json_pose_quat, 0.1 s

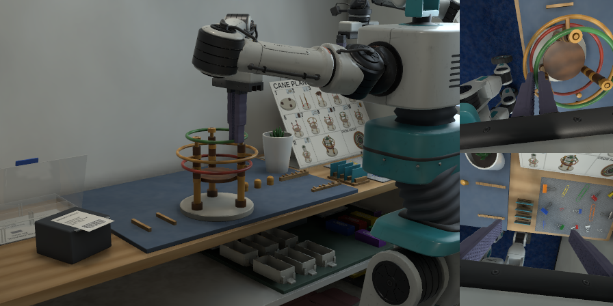R 435 -220 304, 0 0 -100, 0 -100 0, 128. L 339 321 214, 0 0 -100, 100 5 0, 8. Base. Camera -804 1261 552, 75 -61 -25, -63 -78 0
{"right": {"position": [0.435, -0.220, 0.304], "rotation": [0.000, -1.000, 0.000, 0.000], "gripper": 0.128}, "left": {"position": [0.339, 0.321, 0.214], "rotation": [0.001, -0.688, -0.726, -0.002], "gripper": 0.008}, "base": [0.000, 0.000, 0.000]}

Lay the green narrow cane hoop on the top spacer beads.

{"left": {"position": [0.339, 0.321, 0.211], "gripper": 0.000}}
